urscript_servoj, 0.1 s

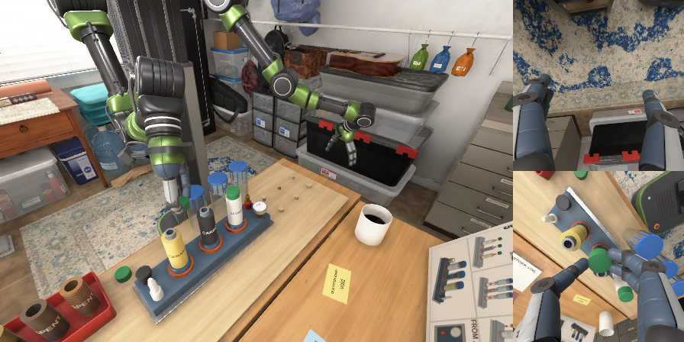R joints -8 25 105 -20 -94 -156, 623 -186 1045, 0 -1 -100, -91 41 0, 26, tips 0 -22 145, 12 21 146, -12 22 146. L joints 41 34 46 -26 -110 -43, 442 593 790, 0 0 -100, -100 0 0, 126, tips 0 75 145, 12 -74 147, -12 -74 147. Torso joints 658. Base. Camera 1014 -248 1383, -68 44 -59, 55 84 -1
servoj([-0.1336, 0.4299, 1.8303, -0.3518, -1.6343, -2.7210]) # right
rq_move(202) # right
set_thumb([0.000, -0.022, 0.145]) # right
set_index([0.012, 0.021, 0.146]) # right
set_middle([-0.012, 0.022, 0.146]) # right
servoj([0.7122, 0.5858, 0.8027, -0.4622, -1.9175, -0.7521]) # left
rq_move(0) # left
set_thumb([0.000, 0.075, 0.145]) # left
set_index([0.012, -0.074, 0.147]) # left
set_middle([-0.012, -0.074, 0.147]) # left
set_torso([0.658])
set_base([0.000, 0.000, 0.0000])

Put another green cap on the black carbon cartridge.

servoj([-0.1928, 0.4788, 1.7658, -0.3829, -1.6354, -2.6707]) # right
rq_move(231) # right
set_thumb([0.000, -0.015, 0.143]) # right
set_index([0.012, 0.015, 0.145]) # right
set_middle([-0.012, 0.015, 0.145]) # right
servoj([0.7122, 0.5840, 0.8069, -0.4622, -1.9193, -0.7531]) # left
set_base([0.000, 0.000, -0.0002])
